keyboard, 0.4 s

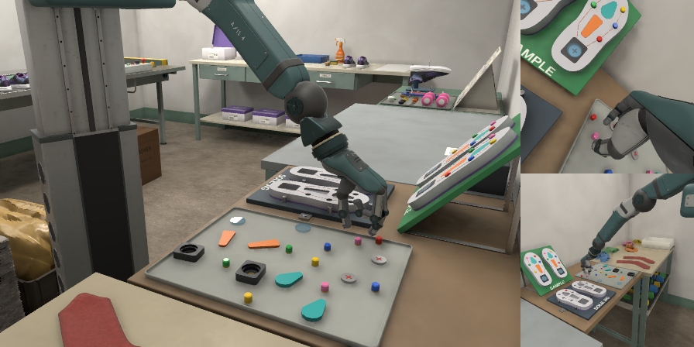R 179 345 692, 0 100 0, 81 0 -58, 19, tips 15 23 124, 15 70 125, 7 43 74. Camera 388, 0 34 94, 100 0 0

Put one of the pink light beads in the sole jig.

> f3 s1 x2 thumb 0 3 0 index 0 -3 0
